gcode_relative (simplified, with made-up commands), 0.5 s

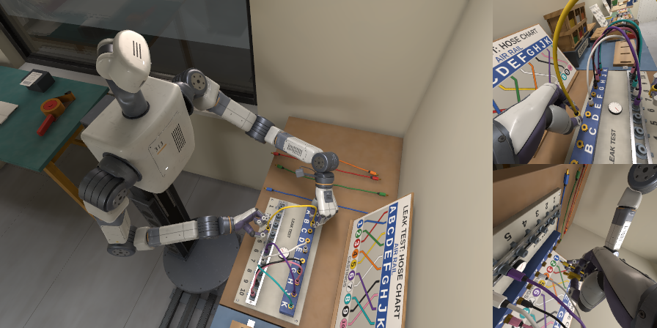R 468 -16 138, 96 -1 -27, 1 100 0, 0, tips 17 36 106, 19 57 108, 6 45 62, -10 43 56, -22 41 51. L 590 81 125, -21 -32 -92, -70 71 -9, 1, tips 15 -37 124, 15 -60 125, 7 -45 63, -10 -43 56, -22 -42 51. Base. Camera 676 -445 1203, -31 50 -81, 90 43 -8

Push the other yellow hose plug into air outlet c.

T1 G91 G1 X1.3 Y-1.6 Z-46.0 A0.2 B0.0 C-12.1 S0.4
T2 G91 G1 X-1.7 Y-0.4 Z-20.9 A0.0 B0.1 C-0.2 S0.0
